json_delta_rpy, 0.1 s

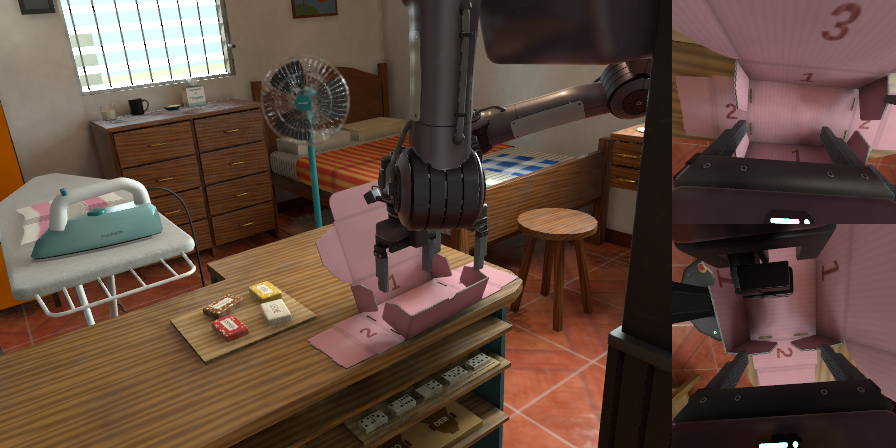R 368 -78 81, 1 5 -100, 100 7 2, 105. L 361 65 85, 5 0 -100, 6 -100 0, 106. Base. Camera -380 659 553, 80 -48 -35, -54 -84 -9

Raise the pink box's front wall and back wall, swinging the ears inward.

{"right": {"position": {"x": -0.7, "y": 0.5, "z": -1.4}, "rotation": {"roll": 0.1, "pitch": -0.1, "yaw": 0.0}, "grip": 0.59}, "left": {"position": {"x": -1.4, "y": 19.6, "z": 1.3}, "grip": 0.60}}
